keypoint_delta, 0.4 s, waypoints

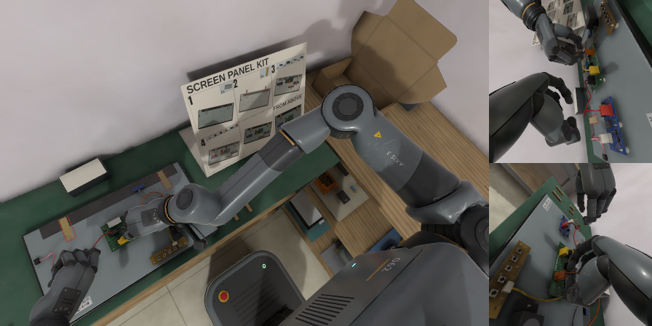R -139 678 131, -20 95 22, -93 -11 -36, 2, tips 17 32 107, 25 58 109, 6 44 75, -13 40 67. L -270 635 33, -56 66 50, -51 19 -84, 12, tips 17 -26 108, 26 -67 109, 6 -43 75, -13 -40 67. Base. Camera 733, 16 89 43, 98 -18 0

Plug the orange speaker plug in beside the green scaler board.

R500502500496499499504500502t501502500i500497499m500500500r500501500 L500500500498501496502499504t500500500i500500501m500500500r500500500 B500500500
